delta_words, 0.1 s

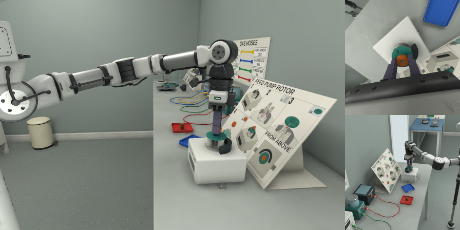R 139 231 579, -1 100 0, 32 0 95, 29. Camera 382, 0 31 95, 100 -1 0

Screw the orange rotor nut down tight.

R right 1 up 1 tipaway 0 open 15
